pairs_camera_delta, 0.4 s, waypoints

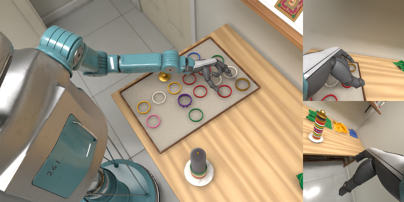R 29 568 627, 15 46 87, 96 14 -24, 96, tips 15 -12 123, 21 106 124, 4 106 125. L 275 -77 1127, 67 72 19, -68 69 -25, 45, tips 15 -6 125, 15 -88 126, 6 -44 74. Base. Camera 1119, -15 -46 -87

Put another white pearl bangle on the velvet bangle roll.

R: position x=+0 y=+0 z=+0 | L: position x=+37 y=-68 z=+60 rotation rx=-1.2 ry=-4.3 rz=-8.2 grip=-1 thumb thumb_x=+0 thumb_y=-1 thumb_z=+0 index index_x=+0 index_y=+0 index_z=+0 middle middle_x=+0 middle_y=+0 middle_z=+0
